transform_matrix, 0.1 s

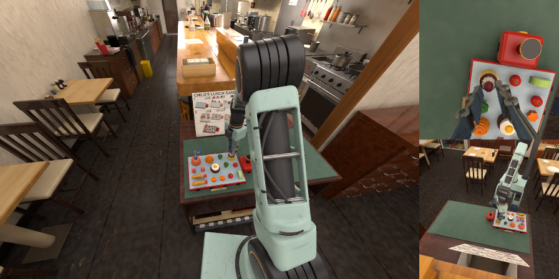R 515 62 110, -1 0 -100, -79 -61 1, 26. Base. Camera 1 142 707, 70 6 -71, 8 -100 0
matrix: 0.612 -0.791 -0.008 0.515 -0.791 -0.612 -0.003 0.062 -0.003 0.008 -1.000 0.110; gripper: 0.026
base: 0.000 0.000 0.000

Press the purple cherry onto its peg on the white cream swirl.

matrix: 0.612 -0.791 -0.007 0.516 -0.791 -0.612 -0.003 0.061 -0.002 0.008 -1.000 0.128
